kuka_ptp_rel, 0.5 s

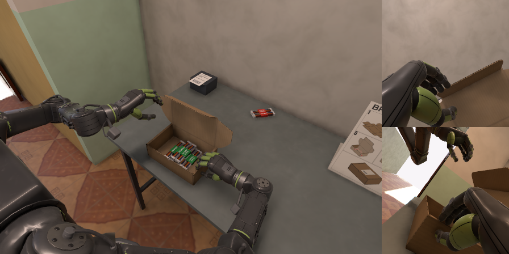R joints 44 40 -47 56 143 -84 -100, 493 -185 80, -3 75 -66, 0 66 75, 15, tips 15 28 124, 21 58 124, 4 59 124, -13 66 121, -28 68 109. L joints 59 25 -70 132 -11 -91 76, 482 4 279, 70 -22 -68, -70 1 -72, 35, tips 15 -22 124, 21 -71 125, 4 -72 125, -12 -72 122, -27 -74 110. Torso joints 395. Base. Camera 92 -444 759, 57 44 -70, 61 -79 0

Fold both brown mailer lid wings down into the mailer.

R: PTP_REL {A1 4.19, A2 10.70, A3 0.13, A4 7.71, A5 -1.55, A6 7.87, A7 17.92}
R: GRIP(25.6)
R: SET_thumb({thumb_x 0.2, thumb_y -2.2, thumb_z 0.1})
R: SET_index({index_x 0.7, index_y 10.7, index_z 2.3})
R: SET_middle({middle_x -0.2, middle_y 11.1, middle_z 3.3})
R: SET_ring({ring_x 0.0, ring_y 1.9, ring_z 0.0})
R: SET_little({little_x -0.1, little_y 2.0, little_z 0.0})
L: PTP_REL {A1 -5.19, A2 16.52, A3 28.35, A4 -14.42, A5 57.37, A6 22.22, A7 -11.33}
L: GRIP(36.3)
L: SET_thumb({thumb_x -0.2, thumb_y 1.4, thumb_z -0.8})
L: SET_index({index_x -0.3, index_y -1.0, index_z 0.0})
L: SET_middle({middle_x -0.4, middle_y -1.3, middle_z 0.0})
L: SET_ring({ring_x 0.0, ring_y -1.3, ring_z 0.1})
L: SET_little({little_x 0.1, little_y -1.3, little_z 0.0})
SET_torso({t1 -1.0})
